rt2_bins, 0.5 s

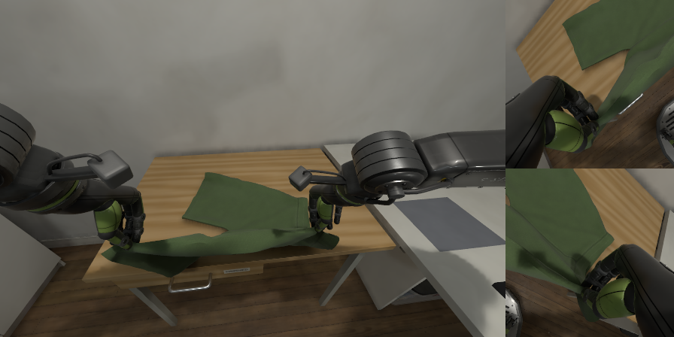R 322 -181 979, -25 1 -97, 97 -4 -25, 0, tips 16 48 121, 19 58 126, 4 53 124, -13 51 122, -28 52 109. L 293 187 1039, -29 5 -95, -95 13 30, 0, tips 16 -45 121, 20 -59 125, 4 -54 124, -13 -52 122, -27 -53 110. Base. Head -6 38. Camera 108 -9 1325, 79 -8 -61, -11 -99 0

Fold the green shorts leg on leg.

0 128 128 128 128 128 128 255 128 128 128 128 128 128 128 128 128 128 128 128 128 128 128 127 128 128 128 129 128 255 128 128 128 128 128 128 128 128 128 128 128 128 128 128 128 128 128 128 128 128
